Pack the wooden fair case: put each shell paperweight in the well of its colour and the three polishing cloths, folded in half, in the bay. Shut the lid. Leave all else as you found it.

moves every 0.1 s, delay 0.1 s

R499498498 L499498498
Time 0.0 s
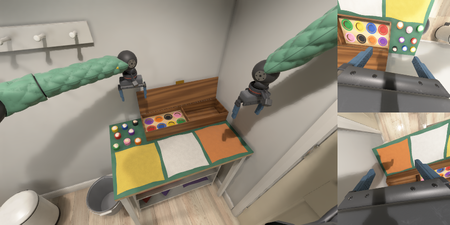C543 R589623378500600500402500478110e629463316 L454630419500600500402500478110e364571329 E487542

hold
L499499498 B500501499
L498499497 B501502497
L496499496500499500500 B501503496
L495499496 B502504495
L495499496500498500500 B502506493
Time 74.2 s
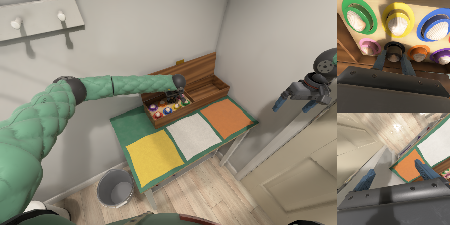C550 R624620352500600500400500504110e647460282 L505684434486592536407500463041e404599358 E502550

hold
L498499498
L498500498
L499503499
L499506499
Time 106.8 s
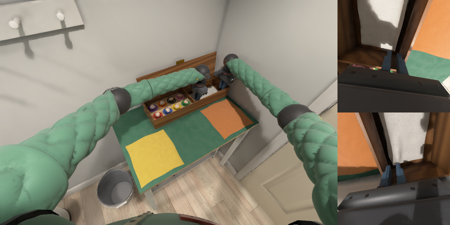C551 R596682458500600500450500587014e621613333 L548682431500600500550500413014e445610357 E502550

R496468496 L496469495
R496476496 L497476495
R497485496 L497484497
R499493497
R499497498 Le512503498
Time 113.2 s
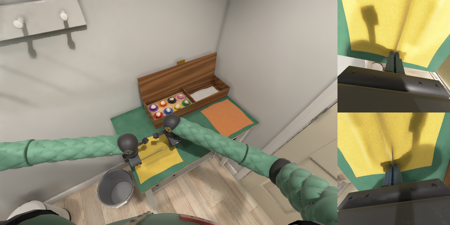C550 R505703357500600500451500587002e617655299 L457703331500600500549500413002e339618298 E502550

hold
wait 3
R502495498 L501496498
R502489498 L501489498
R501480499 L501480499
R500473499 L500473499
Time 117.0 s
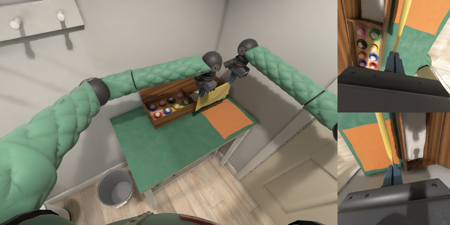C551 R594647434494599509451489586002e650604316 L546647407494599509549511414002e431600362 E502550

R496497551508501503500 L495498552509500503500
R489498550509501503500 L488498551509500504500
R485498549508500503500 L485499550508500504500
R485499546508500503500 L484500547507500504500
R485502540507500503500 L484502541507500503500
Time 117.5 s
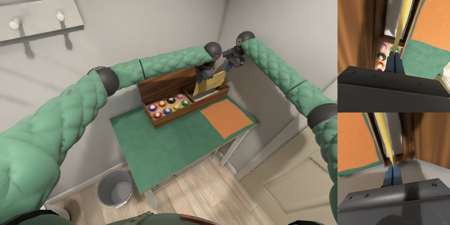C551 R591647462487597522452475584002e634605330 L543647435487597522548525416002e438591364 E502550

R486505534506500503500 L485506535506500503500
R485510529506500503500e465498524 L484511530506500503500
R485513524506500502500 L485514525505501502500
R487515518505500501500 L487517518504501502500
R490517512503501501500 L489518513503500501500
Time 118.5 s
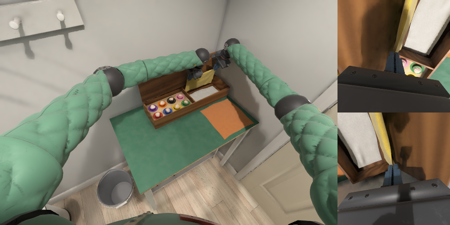C551 R582664484482593533454463581002e615609339 L534664456482593532546537419002e443595363 E502550

R497511500 L497512500
R499505499 L498505499
hold
hold
hold
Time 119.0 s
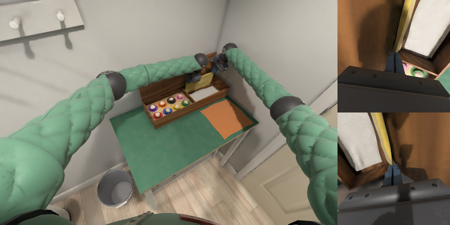C551 R582669484482593533454462581002e613610340 L534669457482593533546537419002e443597362 E502550

hold
hold
hold
L499498499
hold
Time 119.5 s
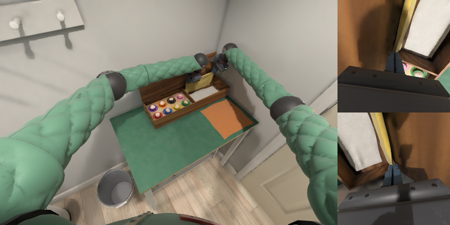C551 R582669484482593533454462581002e613610340 L534669457482593533546537419002e443597362 E502550

hold
hold
hold
hold
R499502497499500500500 L500502497
R500506495499499499500 L501506495499500499500
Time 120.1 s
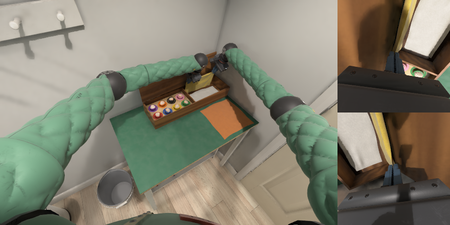C551 R582669484482593533454463581002e613610340 L534669457482593533546537419002e443597362 E502550

R502509492498499498500 L502510492497500499500
R504510489497500498500 L504510490496500498500
R506510488496500498500 L506511487496500497500
R506511487495500498500 L506512486496500497500
R506511487495500497500 L506512487496500498500
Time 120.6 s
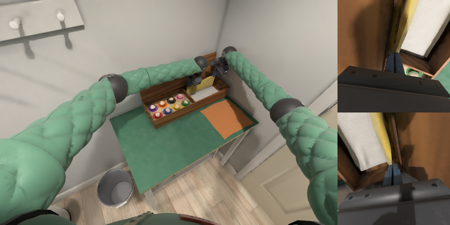C551 R584676480484595527453469582002e613612338 L536676452485595527547531417002e444601360 E502550

R506512486496500497500 L506512487496500497500
R506512486496500497500 L506512486495500497500
R506512486495500497500e487497508 L505512486495500497500
R506512486495500497500e486497509 L506513486495500497500
R507512486495500498500e485498508 L506513486496500497500
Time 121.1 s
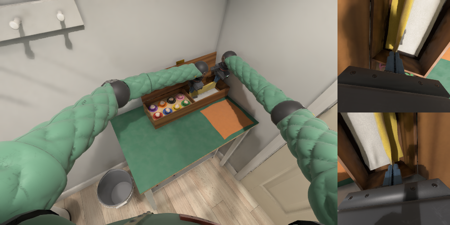C551 R588684473490598518451479585002e615613337 L540683446490598518548521415002e446606358 E502550

R506512486495500498500 L507512486496500498500
R506511487496500497500 L506512487495500498500
R505510487496500497500 L505510488495500497500
R505508488496501497500 L505508489496500497500
R504507489496501497500 L505508489496500497500
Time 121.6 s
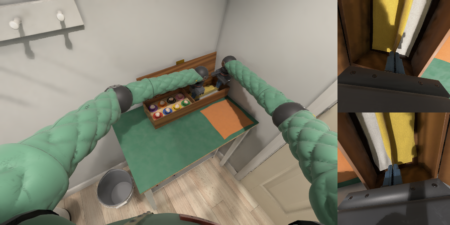C551 R592691466494599510451488586002e616615336 L543691439494599510549512414002e448611356 E502550

R504507490495500497500 L505508488496500497500
R505507489495500498500 L504509489496500497500
R505507489496500498500 L504508490496500498500
R504507490497500498500 L504506490496500498500
R503505492497500498500 L503505491497500498500
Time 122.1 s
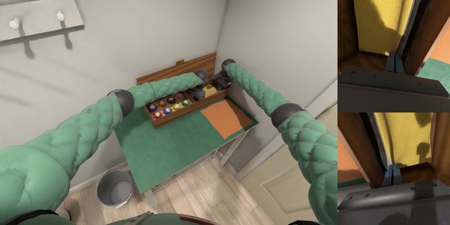C551 R595696461498600502451497587002e615616335 L547696434498600503549503413002e450614354 E502550

L501503495
L500499498499500499500
L499497499
R499498498
hold
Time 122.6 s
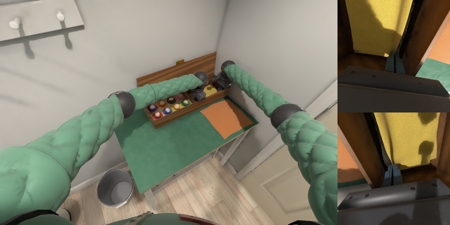C551 R595698460500600500451500587002e615616336 L547698432500600500549500413002e450615354 E502550

hold
R499497499500500500512 L499498499500500500512
hold
hold
hold
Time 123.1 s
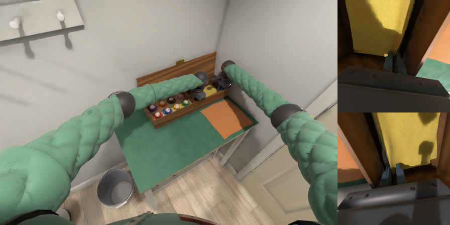C551 R595698460499600500451500587014e615616336 L547698433500600500549500413014e450615354 E502550

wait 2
R499497498 L499497499
R500492497 L500493498
R501487496 L500487497
R501482497 L500481496
R500478497 L499478497
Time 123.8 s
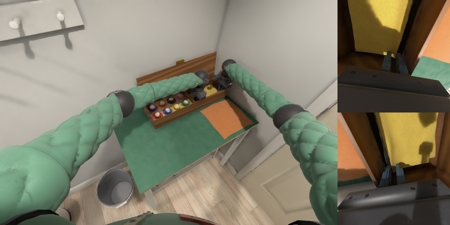C551 R596693459500600500451500587014e618615334 L548693432500600500549500413014e448614355 E502550

R499472498 L500473497
R499467498 L500468498
R500465498e499486509 L500465498e506490504
R501468497 L500468497e507492503
R500474496 L500475496
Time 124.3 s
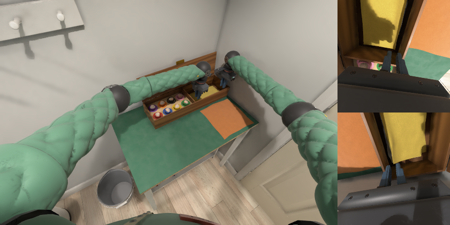C551 R596677458500600500451500587014e624610334 L548678431500600500549500413014e444609357 E502550

R500482496 L500483497
R500489498 L500490498
R499495499
hold
hold
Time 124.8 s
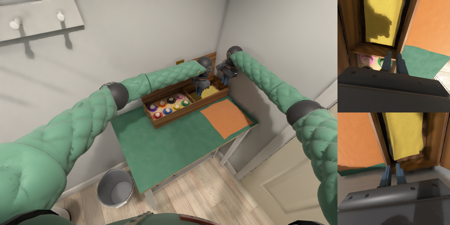C551 R596673458500600500451500587014e626609333 L548674431500600500549500413014e444607358 E502550

hold
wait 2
R503498493500500499530 L503498493500500500530
R507498486 L508498486
R514498476500500500500 L514497476
R519498468 L519498468
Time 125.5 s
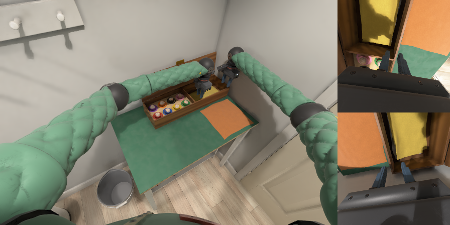C551 R600673452500600500450500587044e632610328 L552673425500600500549500413044e444608357 E502550

R523501461 L524502462
R524506459e527507473 L526506460
R524514460e524507473 L524514461500500500500
R523521462e519508474 L522521463
R520527466 L519526469
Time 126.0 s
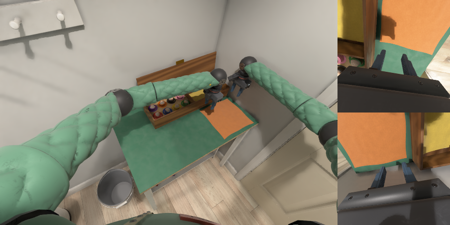C551 R612679432500600500450500587044e649614310 L565679405500600500549500413044e448615354 E502550

R518530471 L517530472
R513530478 L512530479
R508528484 L509529485
R503525492 L503526493e516514490
R501524496 L500524497e514513490
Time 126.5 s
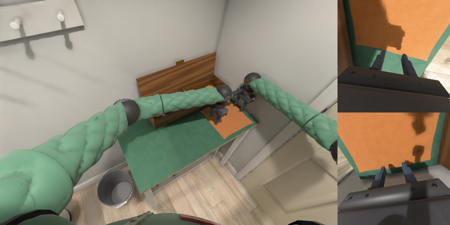C550 R619696422500600500450500587044e653619301 L571696396500600500549500413044e454623349 E502550

R499516499 L498516499
R499509499 L499509499
R499507499 L500507498
R499505499 L500505499
R499502499 L499502499
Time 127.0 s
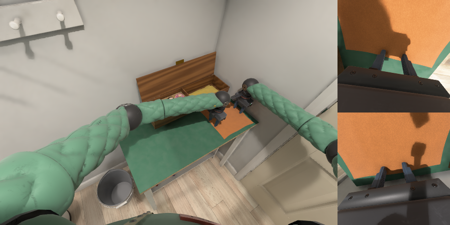C550 R619703422500600500451500587044e651622301 L572703396500600500549500413044e456626347 E502550

hold
hold
R499500499500500500492 L499501499500500500492
hold
R499500499500500500492
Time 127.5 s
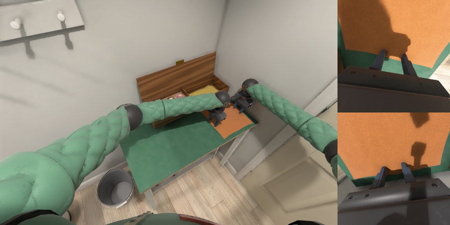C550 R619703422500600500451500587037e651622302 L572703396500600500549500413037e456626348 E502550

R499500499500500500492 L499501499500500500492
R499500499500500500492
R499500499500500500492 L498501499500500500492
R499500499500500500492
R499500499500500500492 L498501499500500500492
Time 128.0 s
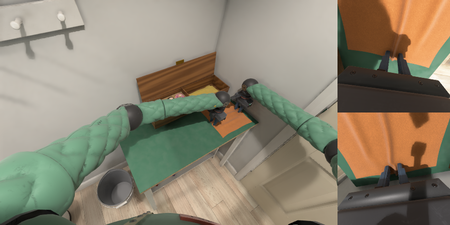C550 R619703422500600500451500587019e651622302 L572703396500600500549500413022e456626348 E502550

hold
R499500498500500500494 L498501499500500500494
hold
R499500498500500500497 L499501499500500500497
hold
